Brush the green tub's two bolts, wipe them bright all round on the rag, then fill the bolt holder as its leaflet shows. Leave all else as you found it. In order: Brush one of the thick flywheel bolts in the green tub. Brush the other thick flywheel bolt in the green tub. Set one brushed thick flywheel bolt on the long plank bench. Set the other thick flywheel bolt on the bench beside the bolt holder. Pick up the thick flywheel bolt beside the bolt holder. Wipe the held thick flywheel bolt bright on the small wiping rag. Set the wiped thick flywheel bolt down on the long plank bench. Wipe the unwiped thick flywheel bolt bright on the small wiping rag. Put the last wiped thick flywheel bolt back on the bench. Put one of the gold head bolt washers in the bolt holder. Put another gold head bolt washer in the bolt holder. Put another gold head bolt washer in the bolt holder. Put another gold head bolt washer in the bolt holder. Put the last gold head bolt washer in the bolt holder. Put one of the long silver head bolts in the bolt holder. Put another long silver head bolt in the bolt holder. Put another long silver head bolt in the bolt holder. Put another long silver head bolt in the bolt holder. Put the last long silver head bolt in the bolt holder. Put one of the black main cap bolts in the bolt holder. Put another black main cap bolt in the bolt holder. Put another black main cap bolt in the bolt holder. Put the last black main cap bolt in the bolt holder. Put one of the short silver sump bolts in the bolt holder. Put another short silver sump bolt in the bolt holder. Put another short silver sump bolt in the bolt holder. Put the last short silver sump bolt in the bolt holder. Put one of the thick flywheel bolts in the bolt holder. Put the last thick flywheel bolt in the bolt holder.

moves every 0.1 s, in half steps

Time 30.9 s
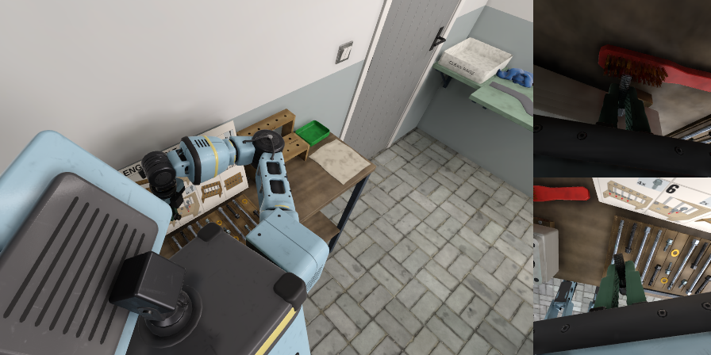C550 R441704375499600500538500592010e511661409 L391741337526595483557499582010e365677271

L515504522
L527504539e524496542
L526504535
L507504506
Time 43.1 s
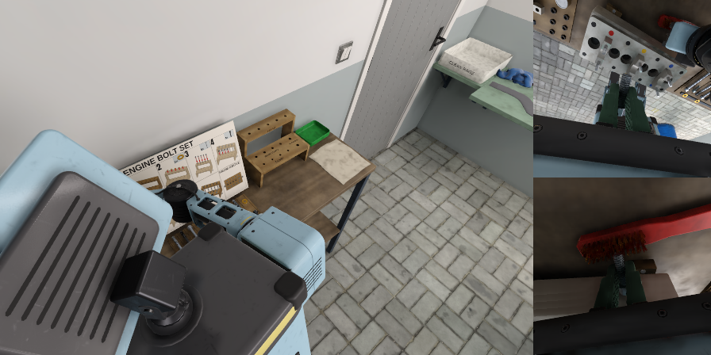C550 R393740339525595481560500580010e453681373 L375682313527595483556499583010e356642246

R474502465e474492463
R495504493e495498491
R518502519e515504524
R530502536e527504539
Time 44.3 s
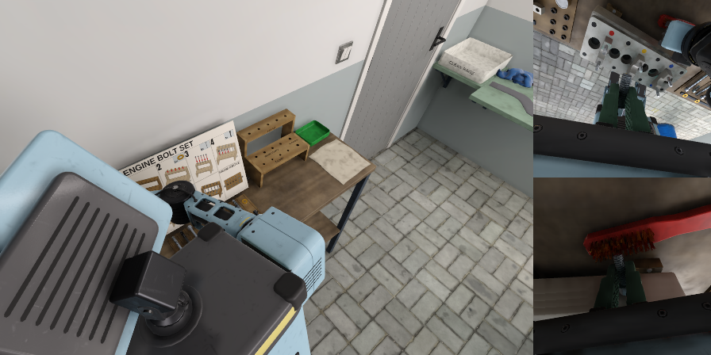C550 R393740338525595481559500580010e452680372 L375682312527595483556499583010e356642246

R487502483
R480502473
R495502493
R518502521
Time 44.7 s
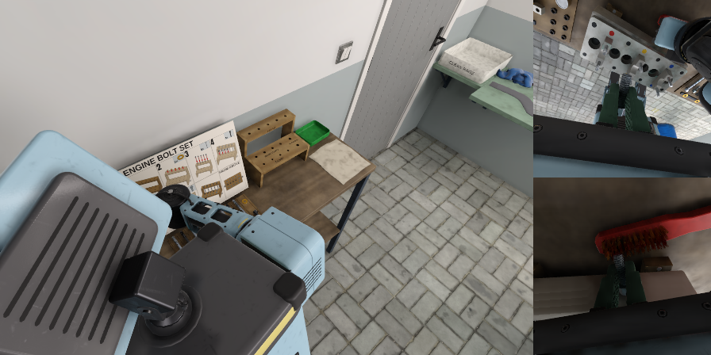C550 R390740335525595481559500580010e450680369 L375682312527595483556499583010e356642246

R530502536
R528502535
R505502507
R484502480
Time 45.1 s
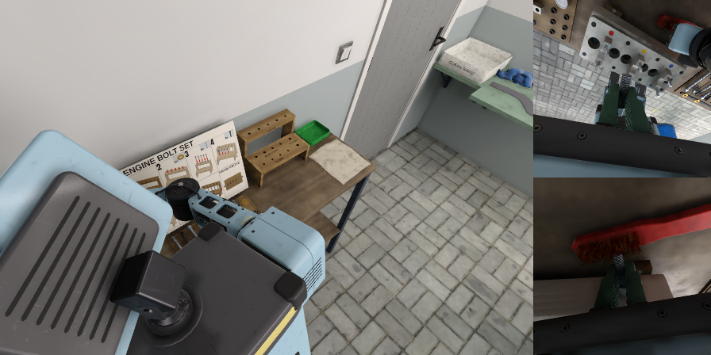C550 R395740341525595481560501580010e454681375 L376682313527595483556499583010e356642246

R484502478
hold
R499502498
hold
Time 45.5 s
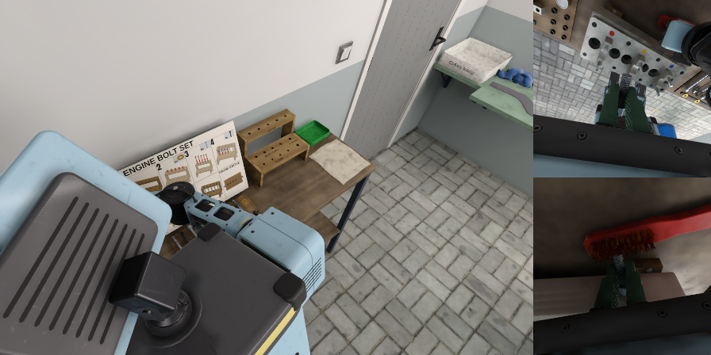C550 R393740338525595481559500580010e452681372 L375682312527595483556499583010e356642246

R500500500
R502486499
R505464502e503476514
R517432511501502502500
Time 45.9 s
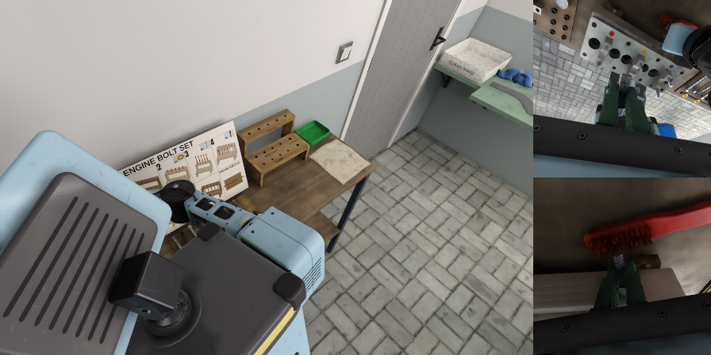C550 R393736338525595481559500580010e453678373 L375682312527595483556499583010e356642246

R532408518503502503500
R543396525503504503500
R551394528503504503500
R561400533504504505500e554438559
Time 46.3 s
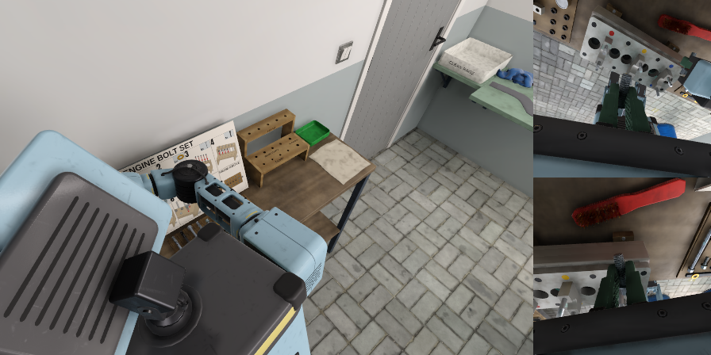C550 R402715343521596483562500579010e460669385 L375682312527595483556499583010e356642246

R572412540507506506500e566426563
R586430548507508508500e583442563
R596454552507508508500e597470562
R602472557509508507500e609484558
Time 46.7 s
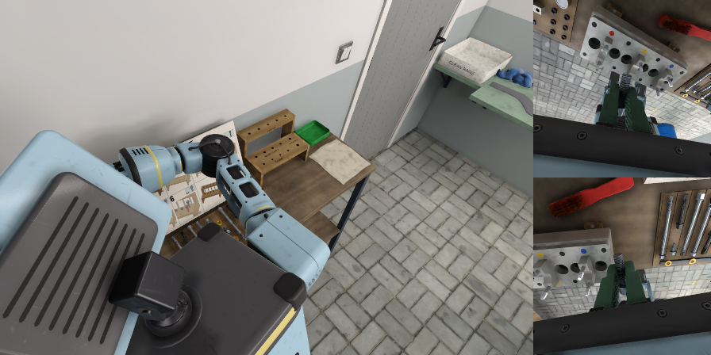C550 R420699353513598488565500576010e478657399 L375682312527595483556499583010e356642246

R607492559509508507500e617496551 L500502500498500501500
R607498561510510509500e627500543
R607500559510510509500e631500533
R603500556510508509500
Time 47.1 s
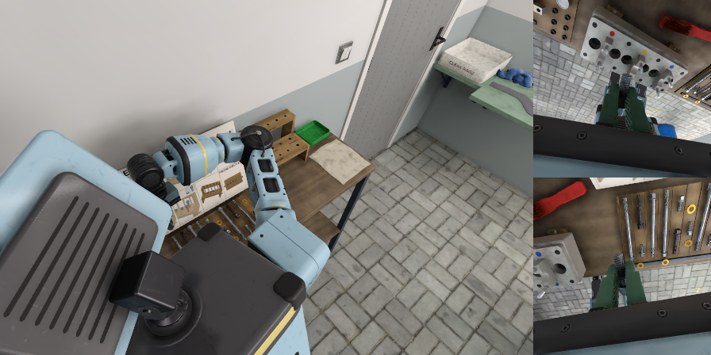C550 R443699366506600495571500571010e506656408 L375682312527595482556500583010e356642246

R596498552507508508500
R572500540507506506500 L500498500
R546502526
R520500514503502501500
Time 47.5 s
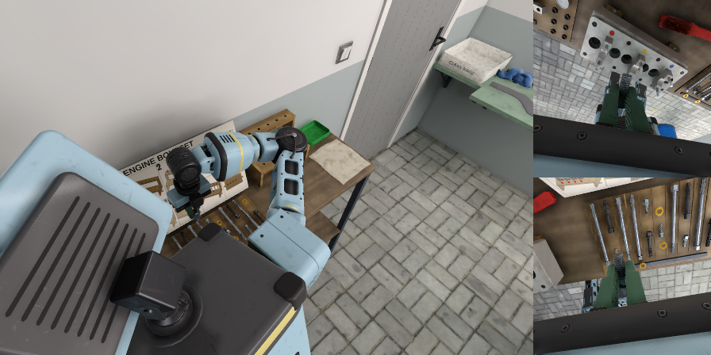C550 R459698375500600500573500568010e527657409 L376682312527595482556500583010e356642246

R506500504
hold
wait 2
B500499500
B500497500
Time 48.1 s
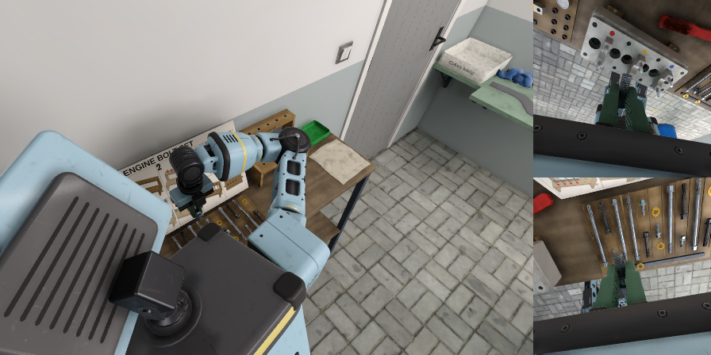C550 R460698375500600500574500567010e529657409 L375682312527595482556500583010e356642246

B500495500
B499493500
B499491500
B499490499
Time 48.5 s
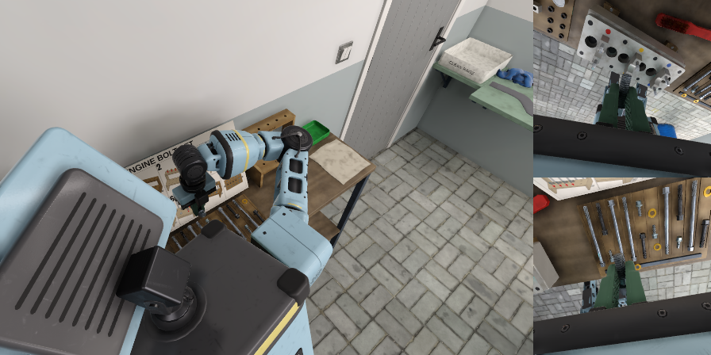C550 R462698378500600500574500567010e531657411 L377682314527595482556500583010e358642248

B499488499
B499486499
B499484500
B499482500
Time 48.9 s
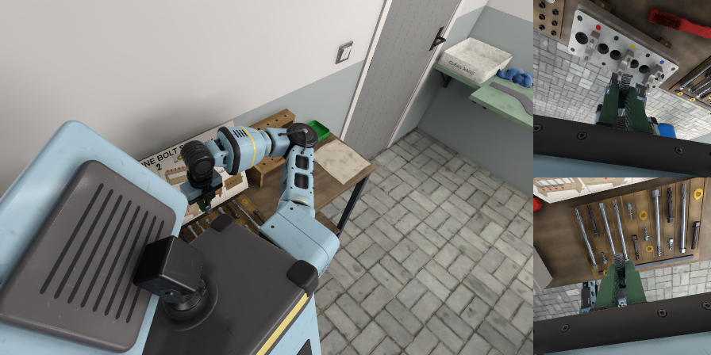C550 R467698382500600500574500567010e535657415 L382682319527595482556500583010e362642253

B499480499
B498478499
B498477499
B498475499
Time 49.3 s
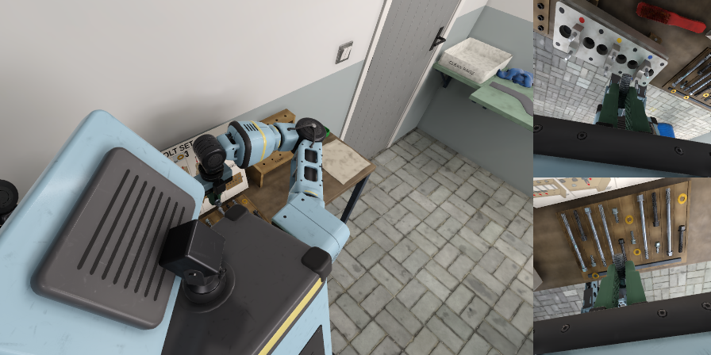C550 R474699389500600500574500567010e543657422 L389682326527595482557500582010e369642260

B498474499
B498472499
B498471499
B498469499
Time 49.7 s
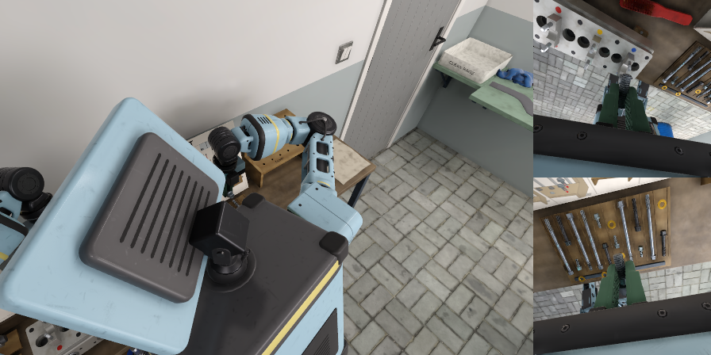C550 R483698397500600500574500567010e552657430 L397682335527595482557500582010e378642269

B497468498
B497467498
B498466499
B498465499
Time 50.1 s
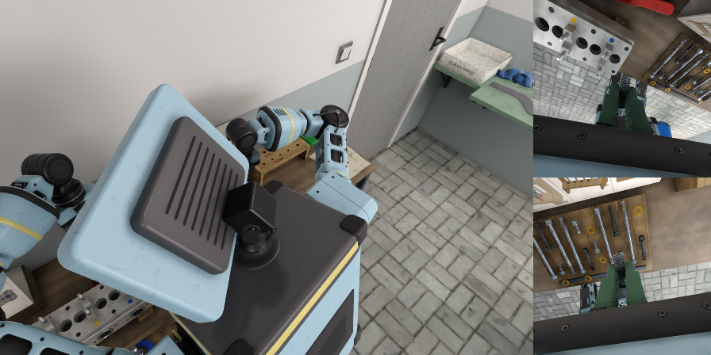C550 R494698407500600500575500566010e563657440 L408682345526595482557500582010e388642280

B497465499
B497464498
B497462498
B497461499
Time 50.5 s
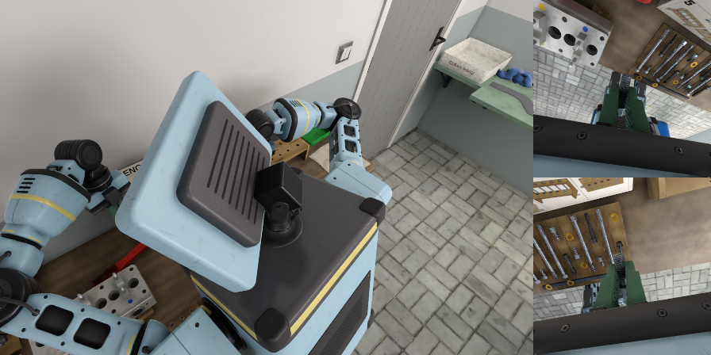C550 R506698419500600500575500566010e575657451 L420682357526595482558500582010e399642292

B497461499
B497461498
B497461498
B497460499
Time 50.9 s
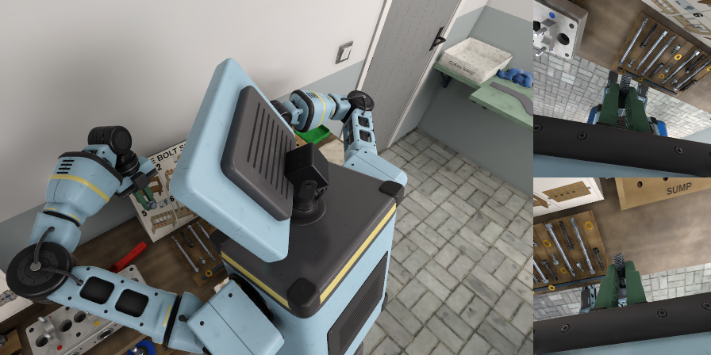C550 R519698431500600500575500566010e588657463 L433682370526595481558500581010e412642304

B497460499
B497460498
B497460498
B497460498
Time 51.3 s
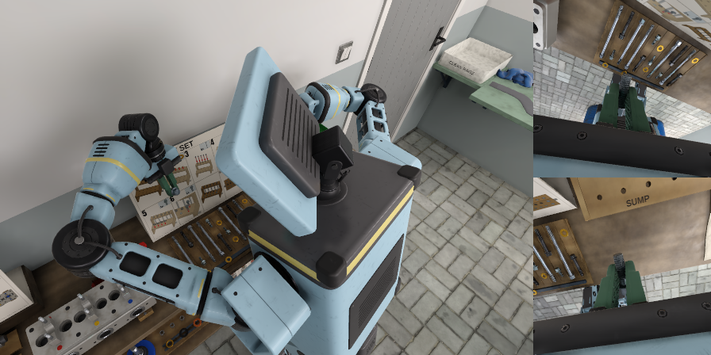C550 R532698443500600500576500565010e602657475 L446682382526595481558500581010e425642317

B497460498
B497460499
B497461499
B497461498
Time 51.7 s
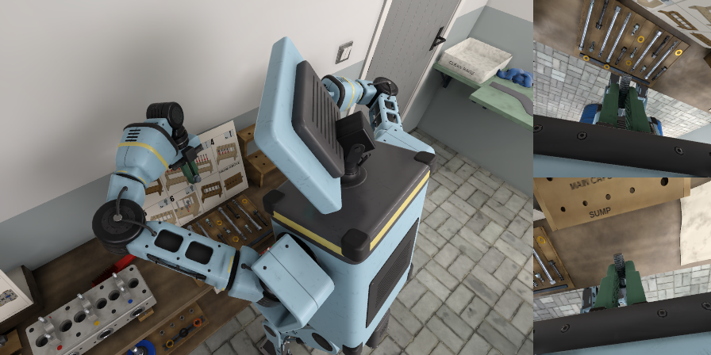C550 R546699455500600500576500565010e615657487 L459682395526595481559500581010e438642329

B497462498
B497462499
B497463499
B497464498
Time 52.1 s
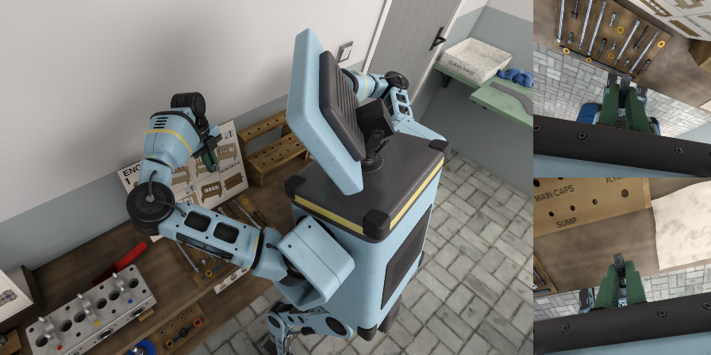C550 R559699467500600500576500565010e628657498 L472682407526595481559500581010e450642342

B498465498
B498466499
B497468499
B497469499
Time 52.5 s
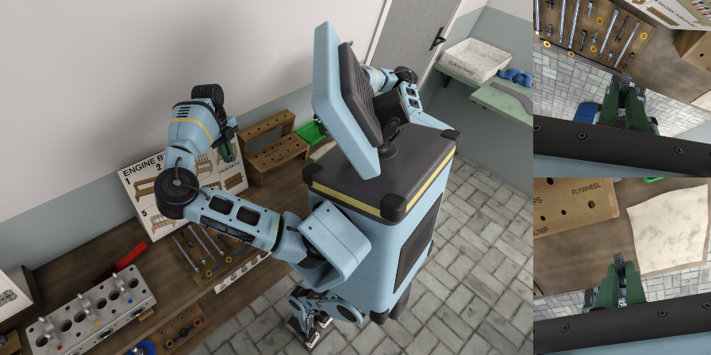C550 R570699477500600500577500564010e640657508 L483682418526595481559500580010e461642352

B498469499
B498470499
B498472499
B498474499
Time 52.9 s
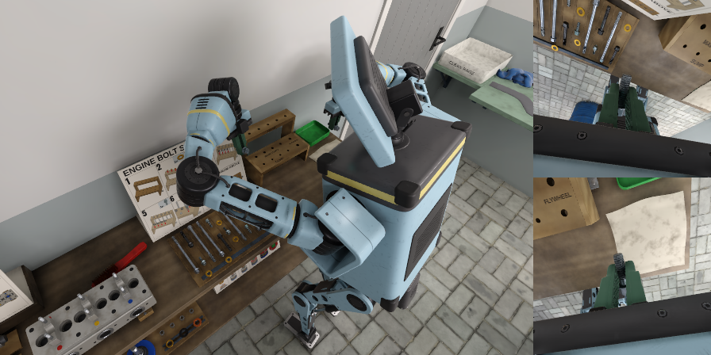C550 R580699486500600500577500564010e650657516 L493682427526595481560500580010e470642362

B498476499
B498477499
B498479499
B499480499
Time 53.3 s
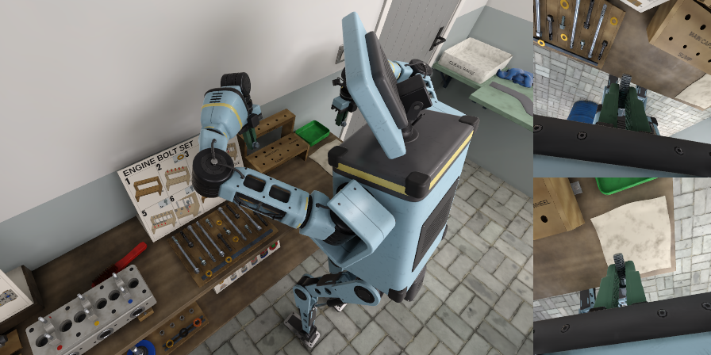C550 R588699493500600500577500564010e658657523 L501682434526595481560500580010e478642369

B499482499
B499484499
B499486499
B499487500
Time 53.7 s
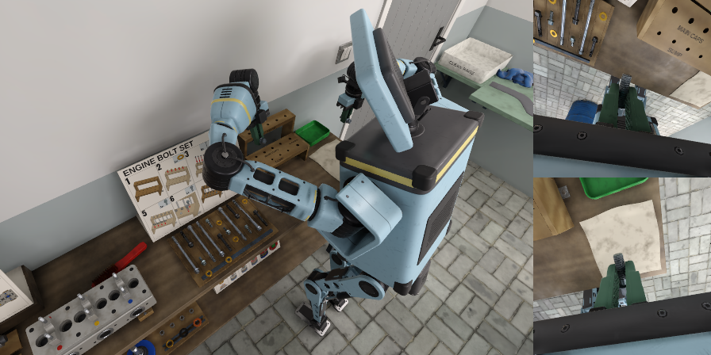C550 R594699498500600500577500564010e664657528 L506682439526595481560500580010e483642374

B499489500
B499492500
B499494500
B500495500
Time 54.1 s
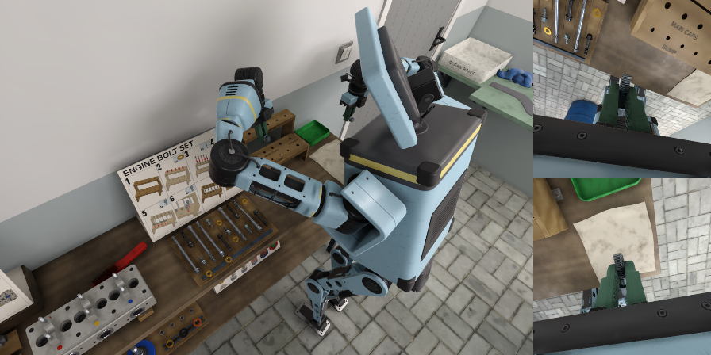C550 R597699501500600500577500564010e667657530 L509682442526595481560500580010e486642377

hold
hold
hold
hold
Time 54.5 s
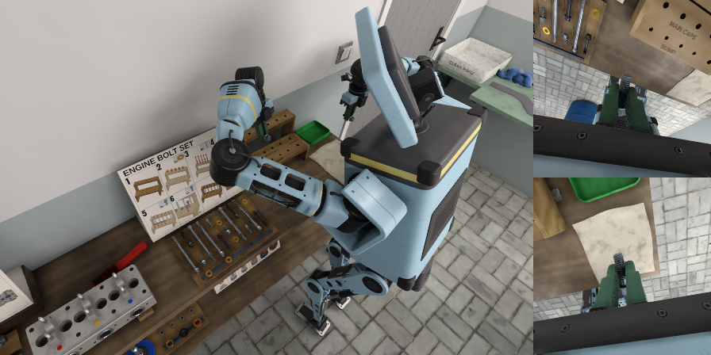C550 R597699501500600500577500564010e667657531 L509682442526595481560500580010e487642377

hold
hold
hold
hold
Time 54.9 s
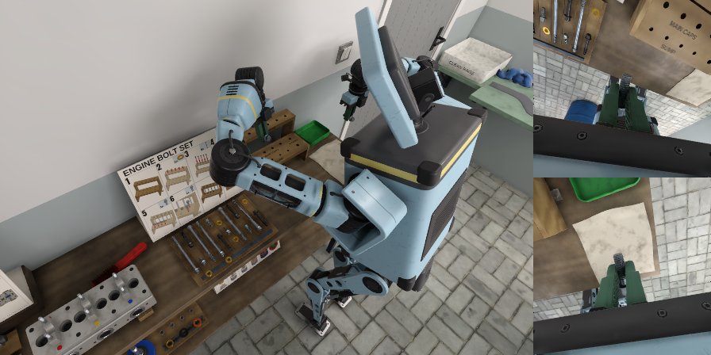C550 R597699501500600500577500564010e667657531 L509682442526595481560500580010e487642377

R500508500500490500500
R500518500500480500500
R499534503500464500500
R499548503500448500500
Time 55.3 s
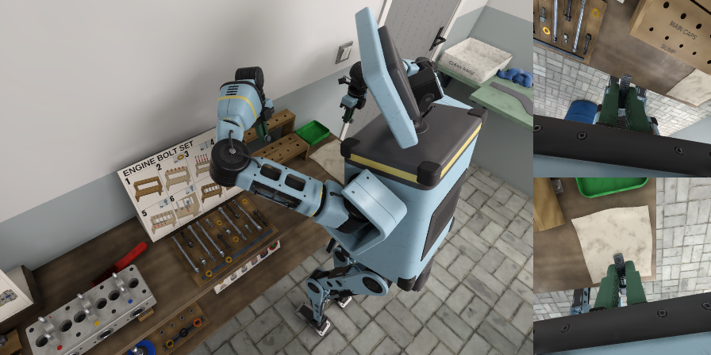C550 R597703501500600500566500575010e668659531 L509682442526595481560500580010e487642377

R499556503500442500500
R499556503500440500500
R497556503500438500500
R497558503500438500500
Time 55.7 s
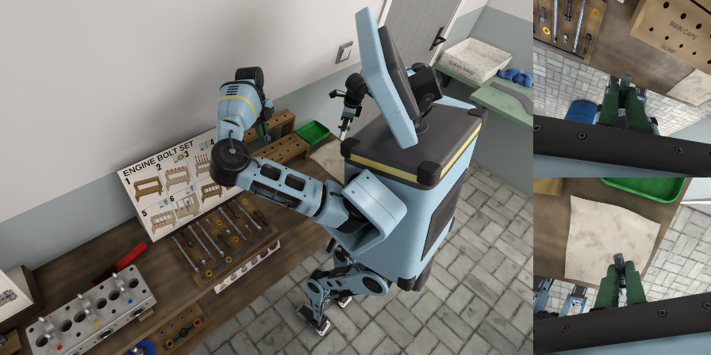C550 R596715502500600500526500597010e668665531 L509682442526595481560500580010e487642377

R498558501500438500500e502516499
R498556501501438502500
R499556503499436503500
R499558503498436501500
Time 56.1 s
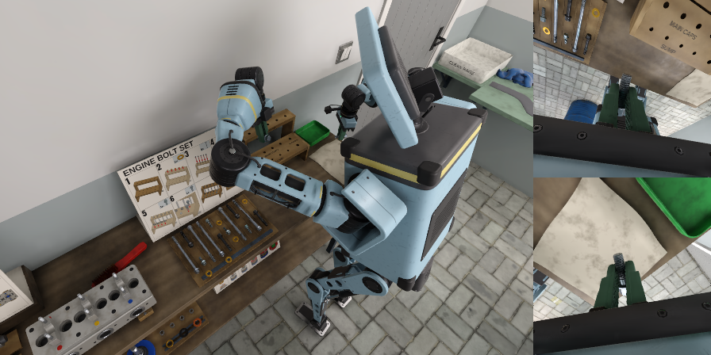C550 R596728502500600500478500598010e668669530 L509682442526595481560500580010e487642377

R499556503500438500500
R497556503500442500500
R499560503500456500500
R500560500500472500500e493516498
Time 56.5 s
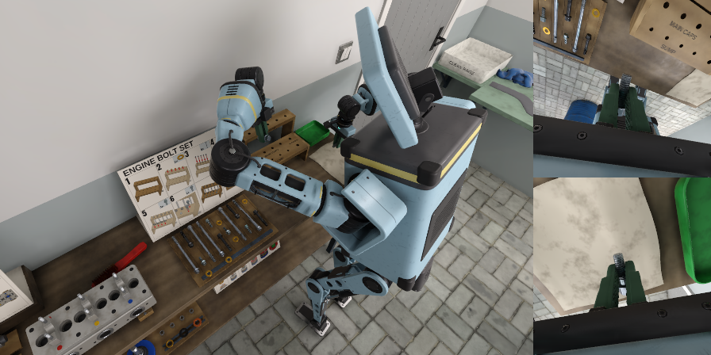C550 R595741503500600500440500580010e667675530 L509682442526595481560500580010e487642377

R500546500501486502500
R500528500
hold
R500502500
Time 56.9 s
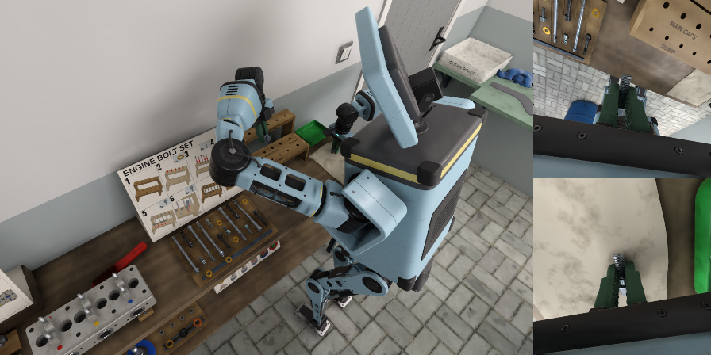C550 R595748503500600500436500576010e667677529 L509682442526595481560500580010e487642377

hold
hold
R500500500500500500515 L504502501501510502500
R500498500 L510504503504520505500
R500484500 L518508508508536510500e509476512
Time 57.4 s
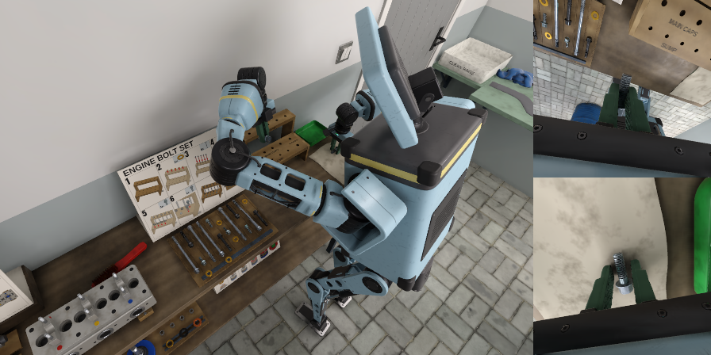C550 R595748503499600500436500576025e667676529 L510682442523595480566500575010e487642378

R497468499499502498505 L523512511509550514500e511474517
R491448493493512494500 L528512511510556516500e509486520
R483432487485526488500 L528514513512560515500e508496521
R473432480479538484500 L526514514512560515500e507496519
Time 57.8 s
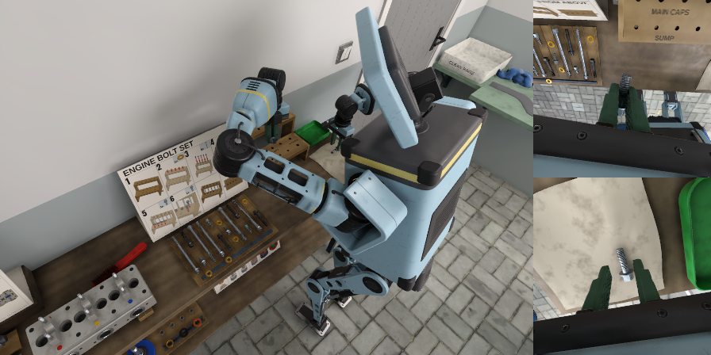C550 R593737502503600495444506582030e664673530 L516685445504598482591504542010e489638382

R469442473473546480500 L528516513510560516500e508498521
R466444472471550479500 L529512515512560515500e507500519
R464442473471550479500 L530510517512560515500e508494516
R464446471471550479500 L530514517512560515500
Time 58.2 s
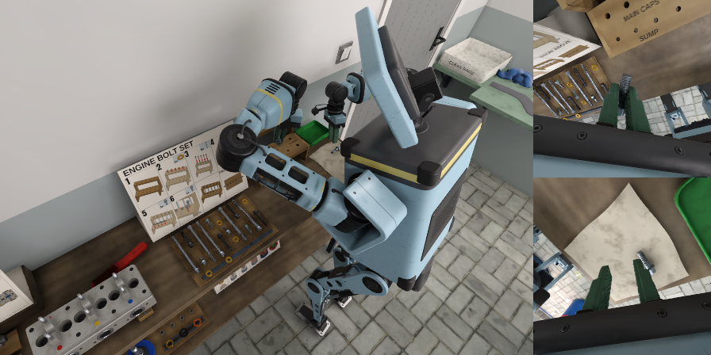C550 R586725495513595471479531593030e654671531 L522688449486599493599514498010e491638386

R462444471473550480500 L531510516512560515500
R462444471473550480500 L531512516512560515500
R463444473472550481500 L532512518512560515500
R465454468472546481500 L532512518512560515500
